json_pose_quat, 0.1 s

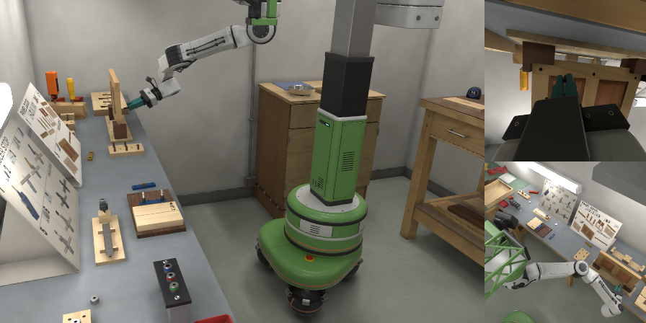R 809 -437 82, 93 12 -35, -22 93 -28, 7. Base. Camera 1001 1582 622, -33 -86 -38, -94 35 4
{"arm": {"position": [0.809, -0.437, 0.082], "rotation": [0.569, -0.175, 0.802, -0.052], "gripper": 0.007}, "base": [0.000, 0.000, 0.000]}

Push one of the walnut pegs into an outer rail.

{"arm": {"position": [0.809, -0.461, 0.077], "rotation": [0.589, -0.096, 0.802, -0.030], "gripper": 0.001}}
